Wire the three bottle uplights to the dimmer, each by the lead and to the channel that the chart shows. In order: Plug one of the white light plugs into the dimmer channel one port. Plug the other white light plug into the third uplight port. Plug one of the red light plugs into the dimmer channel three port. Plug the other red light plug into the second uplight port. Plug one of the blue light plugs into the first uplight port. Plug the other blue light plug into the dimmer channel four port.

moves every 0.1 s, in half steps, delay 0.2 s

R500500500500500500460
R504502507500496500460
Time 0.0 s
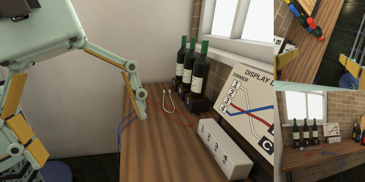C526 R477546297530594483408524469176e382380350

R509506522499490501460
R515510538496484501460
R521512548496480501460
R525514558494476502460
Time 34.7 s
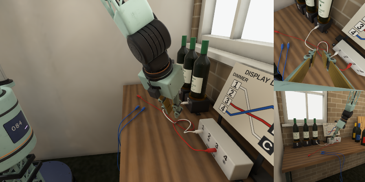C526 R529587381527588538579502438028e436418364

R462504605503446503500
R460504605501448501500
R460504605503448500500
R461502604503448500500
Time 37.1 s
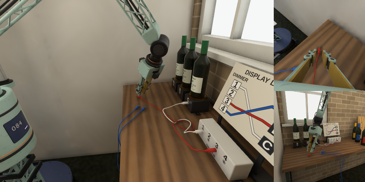C526 R498603457470588536577500563028e450437413

R496520504
R499514501
R500508500
R500504500
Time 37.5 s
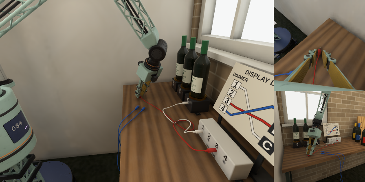C526 R497608459470588536577500564028e452440414

R500502500
R500500500499500499472
hold
hold
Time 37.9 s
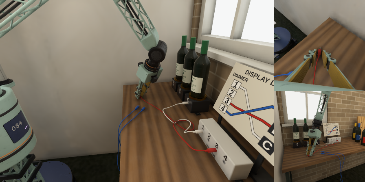C526 R497609459470588536577500564028e452440414

hold
hold
hold
hold
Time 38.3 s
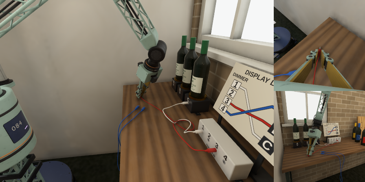C526 R497609459471589536577500564012e451440415

hold
R504482499
R507464499500506500500
R511458498498520504500
R514464498497534505500
R520464496498544507500
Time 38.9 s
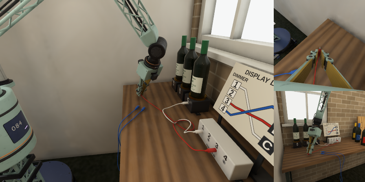C526 R498603459473589537581501558012e449436413

R524464494498548507500
R532468493498550507500
R537472494498552507500
R540480491501552507500
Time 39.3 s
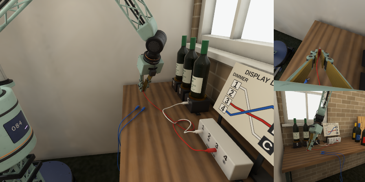C526 R504595458482588543596507526012e445429409

R542484490502550506500
R545490490501550504500
R546494491500552506500
R547500490501552507500
